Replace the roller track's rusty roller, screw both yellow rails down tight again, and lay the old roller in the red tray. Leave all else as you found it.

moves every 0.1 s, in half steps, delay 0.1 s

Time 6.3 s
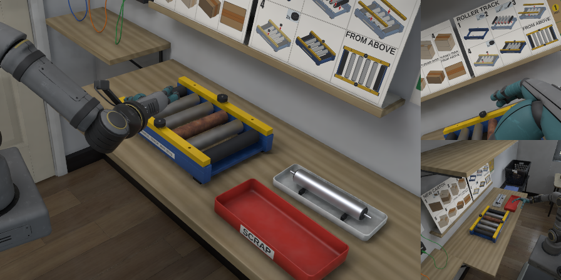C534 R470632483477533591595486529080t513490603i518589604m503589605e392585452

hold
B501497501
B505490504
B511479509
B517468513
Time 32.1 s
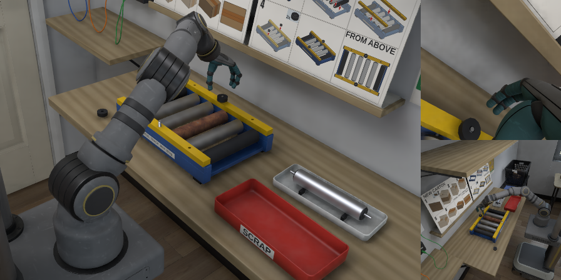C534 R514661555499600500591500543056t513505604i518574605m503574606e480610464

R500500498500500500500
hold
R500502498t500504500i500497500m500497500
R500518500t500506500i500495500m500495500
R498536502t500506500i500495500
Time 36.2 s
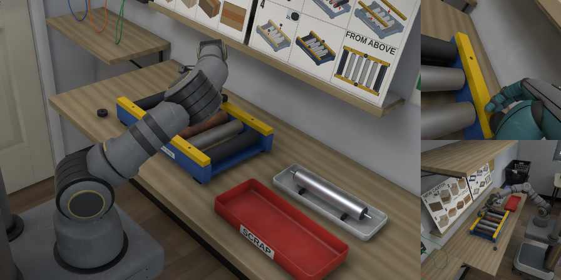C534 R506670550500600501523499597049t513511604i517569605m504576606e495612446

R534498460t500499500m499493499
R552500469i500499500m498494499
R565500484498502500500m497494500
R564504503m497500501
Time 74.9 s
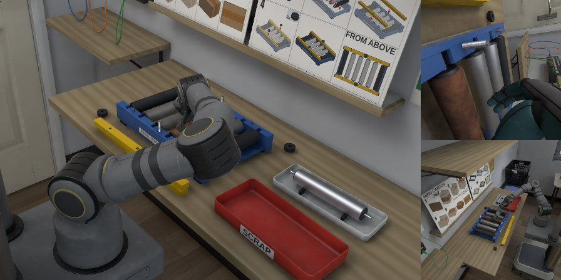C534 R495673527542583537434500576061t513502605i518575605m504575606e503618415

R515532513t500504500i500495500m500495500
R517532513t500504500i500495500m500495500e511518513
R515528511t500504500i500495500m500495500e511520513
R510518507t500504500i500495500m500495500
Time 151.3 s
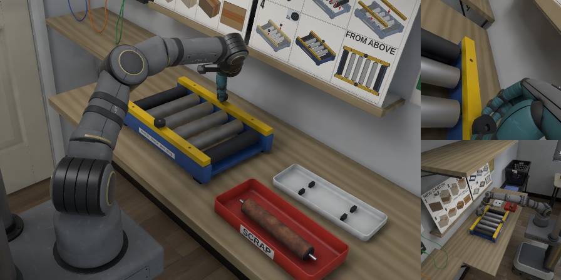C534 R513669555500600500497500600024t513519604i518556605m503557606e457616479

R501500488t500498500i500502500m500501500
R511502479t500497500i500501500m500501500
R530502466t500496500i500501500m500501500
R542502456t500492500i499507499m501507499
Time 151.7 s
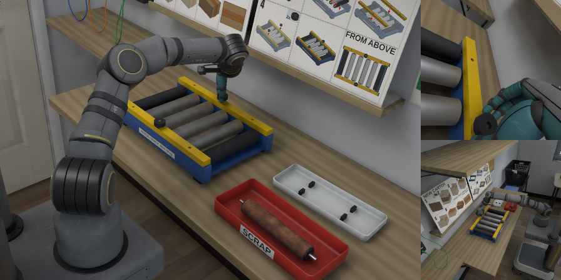C534 R513669554500600500496500600031t513517604i518561606m503562606e457615479

R543502448t500491500i498508499m501509498
R525502447t500493500i498501499m501508498
R499500448i499493500m500504499
R472500459i500489500m500499500
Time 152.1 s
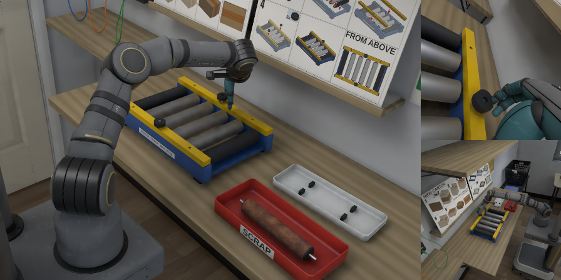C534 R519669547500600501497499600054t512509605i516581604m504571605e459613477

R450500471500498502500i502488501
R437500491i504490501
R440500509i504495500
R453502527i502500500
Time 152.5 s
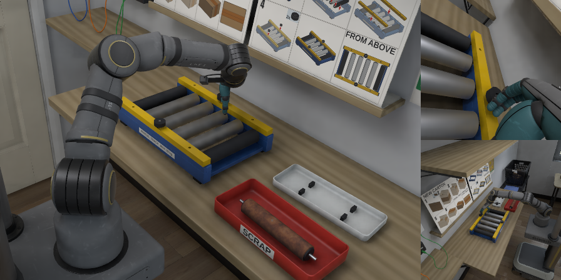C534 R514669542500600501498499600048t512508604i516569605m502568605e453608474

R470504540i501503500m501506501
R496504544i500504501m501508502
R520504541m500510502
R544502530m500509501
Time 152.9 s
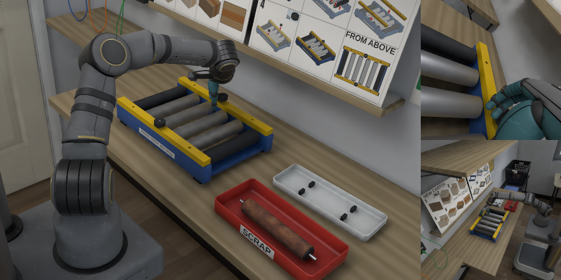C534 R507669547500600501497499600047t513508605i518570605m504566604e450608475

R559502515m499508501
R562502495
R553500477m498498500
R538500464m498496500
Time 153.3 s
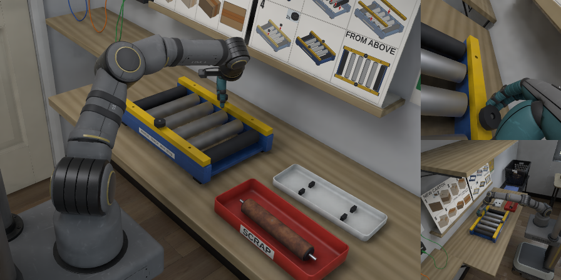C534 R514670551499600500496500600056t513508605i519575605m505577606e457614478

R518500455i498489500m499495499
R492500454i499485500
R464498460i501483500
R447498477i502489500m500499500
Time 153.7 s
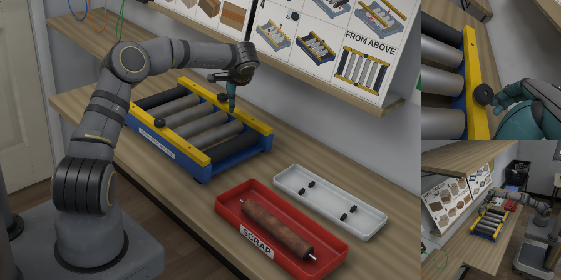C534 R519670545500600501498499600053t512508604i515575605m503572605e458612476

R442498495i502495500m500499500
R447500515i501502501
R456502532i501505501
R478504541i501506501m502506501
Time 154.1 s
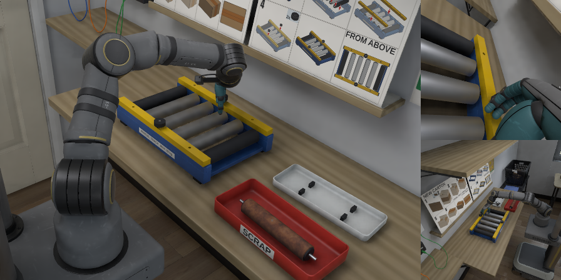C534 R511669542500600501498499600045t513508604i517564605m502565604e450607474

R504506544i500504500m501508502
R528506539m501510502
R549504525m500509501
R563502509m499507501
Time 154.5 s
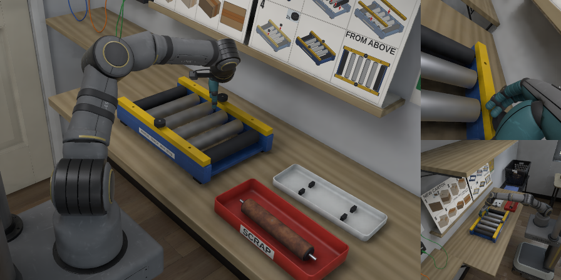C534 R508670549499600500496500600049t513508605i518570605m506569605e451611477

R561500489
R549500473m498497500
R532500460i499493500m498496499
R510500453i499488501m499495499
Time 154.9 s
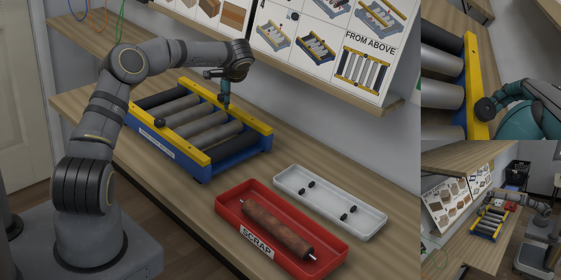C534 R517670550499600500496500600058t513508604i519580605m505576606e458615478

R482498455i500484501
R456498466i501483501
R441498485i502491500m500499500
R444500503i502497500
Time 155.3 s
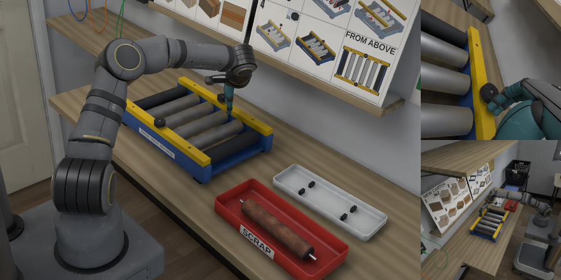C534 R517670543500600501497499600049t512508604i516567605m504571605e455610476

R447502521i501504500
R464504534i501506500m501505501
R486504543m501508501
R514504541m501509501
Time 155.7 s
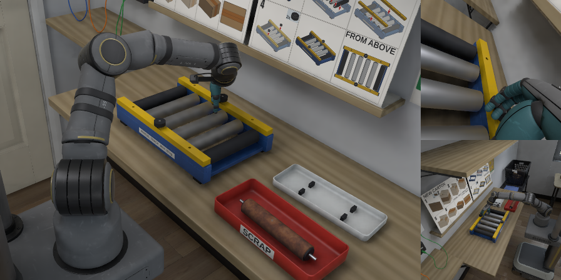C534 R508670544500600501497499600045t513508605i518567605m503564604e449608474

R538504536m500510501
R543502524i500501500m499509501
R537502510m499505501
Rm498499500
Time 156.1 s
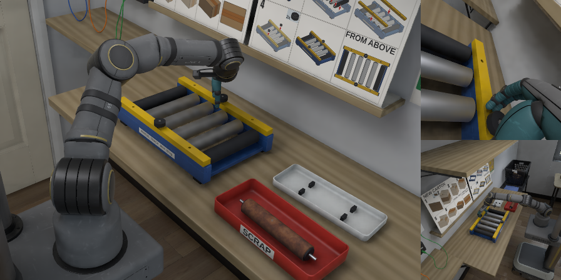C534 R512670551500600500496500600053t513508605i518571605m505577605e455614478

Rm498497500
Rm498495500
Ri499498500m499494500
R514498495m500494500
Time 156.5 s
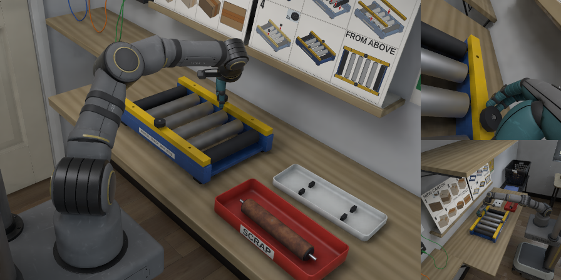C534 R513670551500600500496500600053t513508604i518572605m503576606e455614478

R532498490m500493499
R541500482i499497500m500493499
R543500472m500493499
R526500463i498491501
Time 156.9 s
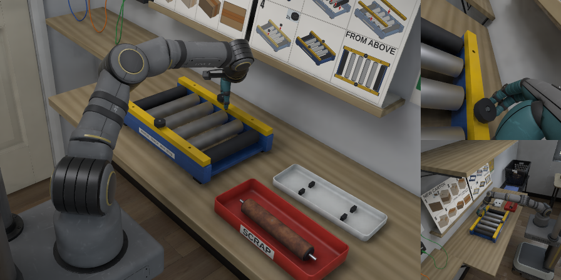C534 R518671550500600501496499600054t513508604i518579605m503569605e459615478

R508500456i499487501m500501500e493474484
R484498459i501486501m500503500
R464498468i501490500
R449500477i501494500
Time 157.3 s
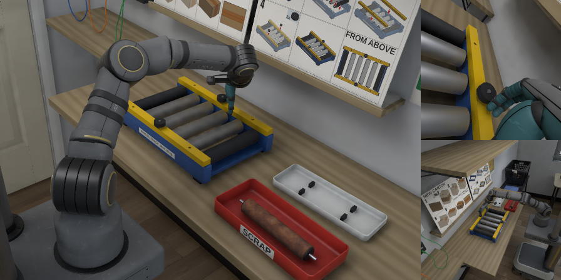C534 R518671544500600501497499600048t513508604i516567605m503570605e458612476

R437500481i501499500
R434502498i501504500
R439502525i501506500m502502501
R467502548
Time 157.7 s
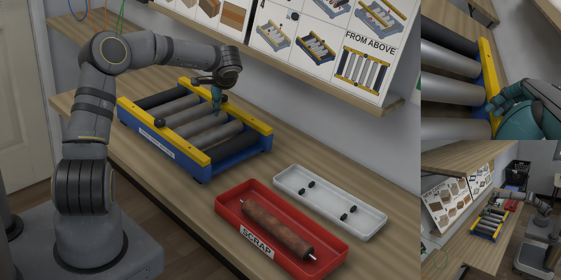C534 R507671542500600501497499600048t513508605i517567605m503570605e448606473

R495498560
R525500557
R553498549
R558498533
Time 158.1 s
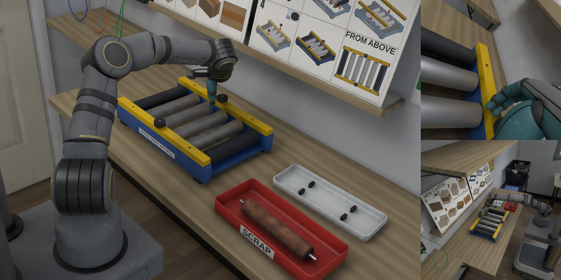C534 R507671551500600500497500600050t513508605i517570605m504571605e450610476

R539498518
hold
R504498500
hold
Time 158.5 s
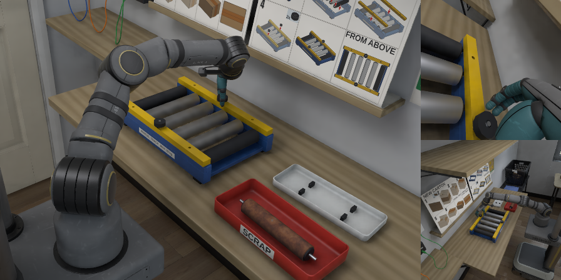C534 R513670555499600500496500600050t513508605i517570605m504571605e457616479

hold
Rt500505500i500495500m500495500
R500498500500502500500
Rt500505500m500495500
R502498500500504500500t500505500i500495500m500495500
R502500498500504500500t500504500i500495500m500495500
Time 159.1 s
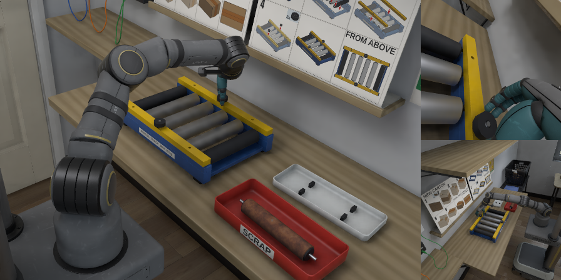C534 R513670555500600500497500600042t513512605i517566605m504566606e457616479

R502500498500506500500t500504500i500495500m500495500
R500500498500506500500t500504500i500495500m500494500
R502498498500506500500t500504500i500499500m500494500
R502498498500510500500t500504500m500499500
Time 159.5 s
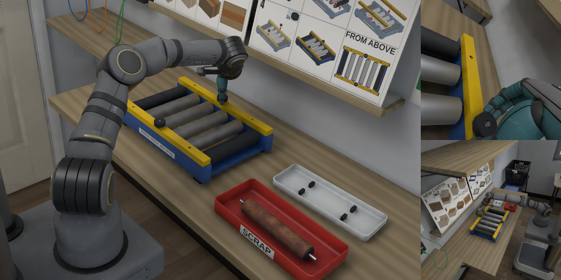C534 R513670555500600500500500600032t513516605i517561606m504561606e456616479

R502498498500516500500t500504500
R502500498500534500500t500505500
R502498498500554500500t500505500
R500498498500566500500t500505499i500495499m500496499
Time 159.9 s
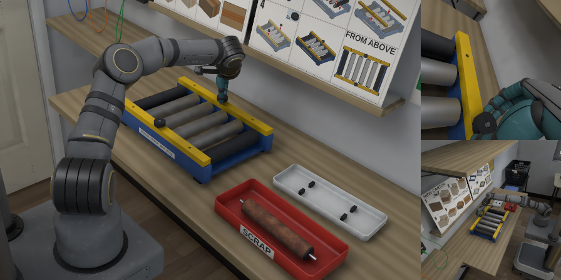C534 R514670555500600500510500600028t513520605i517561606m504561606e454615479

R500498498500572500500t502518494i500486496m500491497
R502498498500572500500t504530487i499477493m500486495
R502498498500572498500t504534484i499475491m500484494
R502498498500572498500
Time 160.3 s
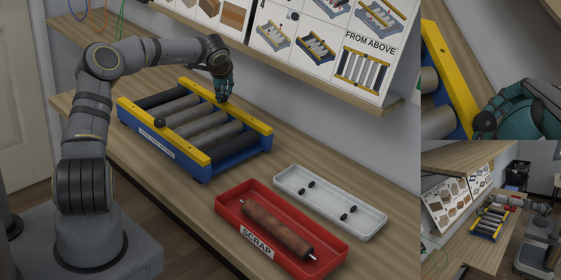C534 R513671555499600500553500585024t513524604i518560605m503560606e441618481

R502498496500574498500
R502496496500574500500
R502498496500574500500i499475491
R504498496500572500500e505542516
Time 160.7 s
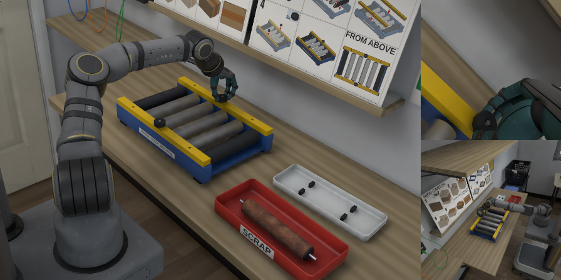C534 R513671555500600501584500555023t513524604i518560605m503560605e436627485

R502498496498572500500e523530513
R502498496498574500500
R504496496500574500500
R504496496500574500500
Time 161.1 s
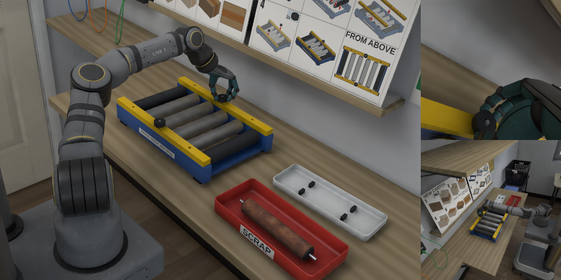C534 R513671555500600500598500521022t511524604i523558605m503559605e439631486

R504496496500570500500t507533484
R504498494498550500500
R502498492t510533484
hold
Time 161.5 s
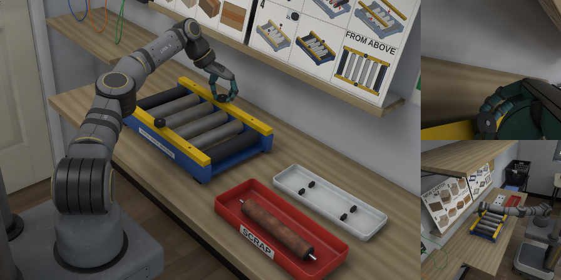C534 R513671556500600500598500481021t509524604i523557605m503559605e453636488

R502496492500502502500t511534483
hold
Ri494477490
hold
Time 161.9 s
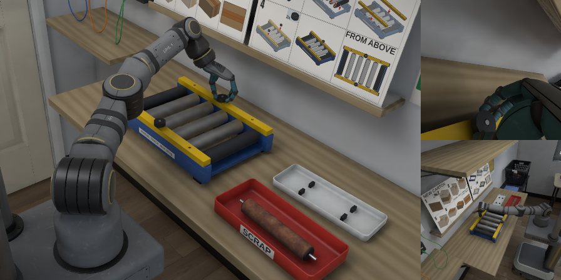C534 R513671555500600501597500478022t512523604i523557605m503558605e455637487

R500498498500500500500
Rt509534482i493476489
hold
hold
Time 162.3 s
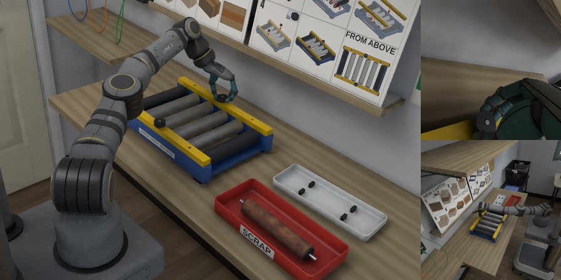C534 R514671556501600501598499478023t514523604i515559605m502558605e455637487

Rt508534483i501476492m502488496
hold
R500498498500500500500
Rt504534484i501475491m502489496
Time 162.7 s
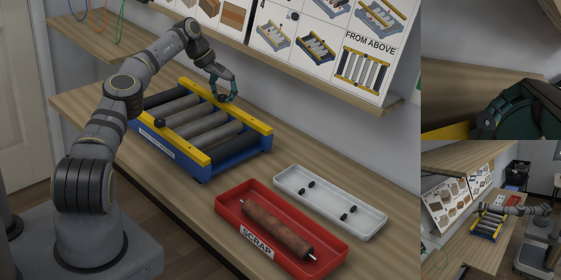C534 R514671555501600501598500478023t516523604i516560605m503557605e455637487

hold
hold
R502498496500502502500t503530487i499478492m501490496
R502496494t501513497i499491498m500496499
Rt500499500i499500500m500501500
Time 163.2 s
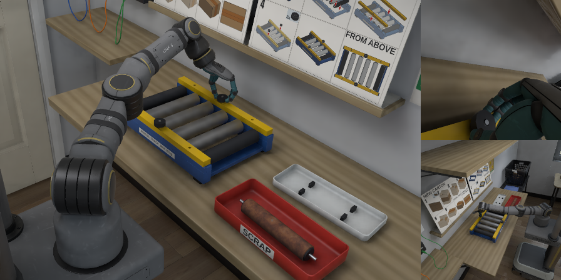C534 R514671555501600501598500478023t516523604i518559605m503557605e455637487

Rt500499500i500501500
Rt500499500i499502500m500502500
Rt500499500i500502500m500503500
Rt500496500i499504500m500505500
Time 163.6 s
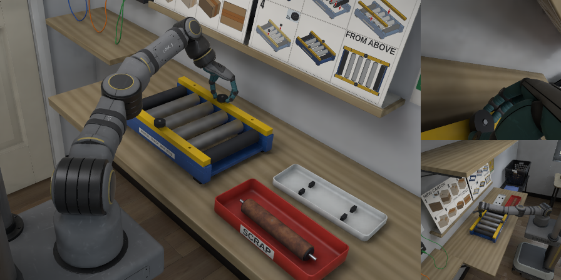C534 R514670555500600500597500478028t516520605i518562606m503559605e454636487

Rt498489500i500509500m500509500
Rt497490500i500507500m500507500
Rt497494500i500503500
Ri500499500m501501500
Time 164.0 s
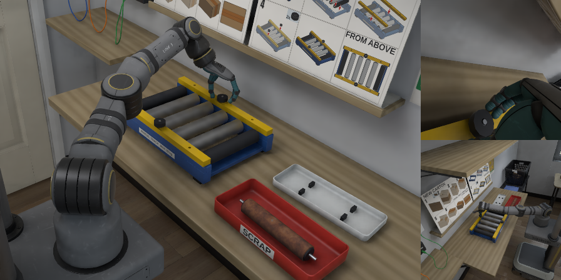C534 R514670555500600500597500477044t514511605i517570606m503567605e454636487

hold
hold
R502482498t500495500i500505500m500506500
R500462498t500489500i500510500m500511500
R498432492504500498500t500484500i500515500m500516500
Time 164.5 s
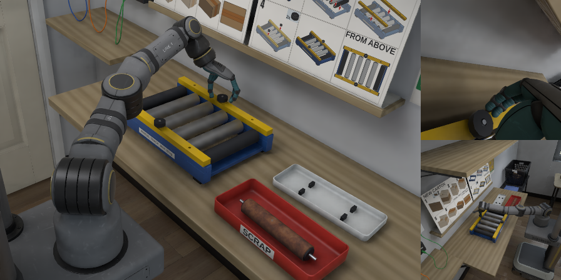C534 R514669555500600500597500477049t513509605i517571606m504570606e455636487

R493414484510500495500t500486500i500513500m500513500
R484402471520500491500
R478402457527500487500
R473406449529500482500
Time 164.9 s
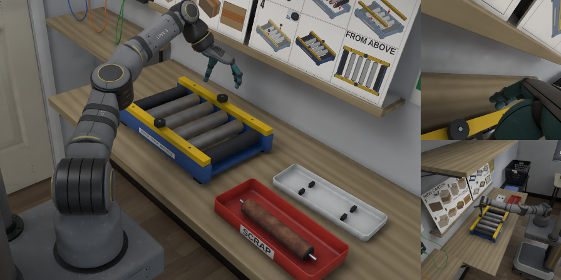C534 R512655552503600508597498477078t513493604i517584606m504585606e450630486

R475412447529500482500
R480428457523500485500
R486446469519502489500
R493468482
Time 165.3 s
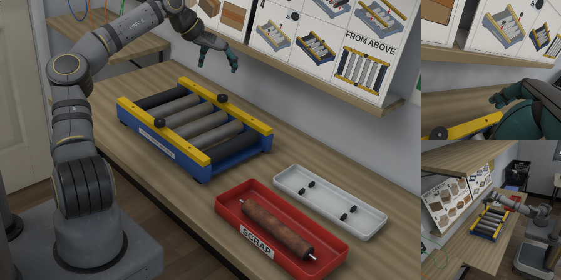C534 R508640545513596524597493477079t513493604i517584606m504585606e429623481

hold
hold
hold
hold
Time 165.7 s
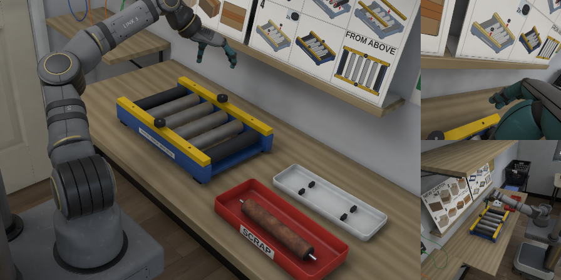C534 R507637544515595527597492476079t513493604i517584606m504585606e425621479

hold
hold
hold
hold
